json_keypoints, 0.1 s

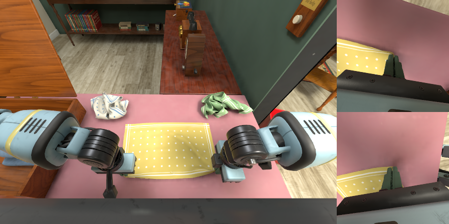R 320 -177 30, 0 1 -100, -100 0 0, 2. L 313 155 29, 0 -1 -100, 0 100 -1, 2. Base. Head 0 52. Camera 184 0 537, 62 0 -79, 0 -100 0
{"right": {"points": [320.8, -178.1, 149.9, 331.3, -177.0, 29.9, 309.4, -176.9, 30.0]}, "left": {"points": [312.4, 155.6, 148.7, 312.8, 165.8, 28.7, 312.8, 143.8, 28.8]}, "base": [0.0, 0.0, 0.000], "head": [0.000, 0.908]}

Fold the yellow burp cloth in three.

{"right": {"points": [299.9, -178.7, 140.6, 309.1, -177.7, 20.5, 289.1, -177.6, 20.7]}, "left": {"points": [291.8, 156.1, 139.2, 292.1, 166.7, 19.1, 292.1, 144.0, 19.3]}}
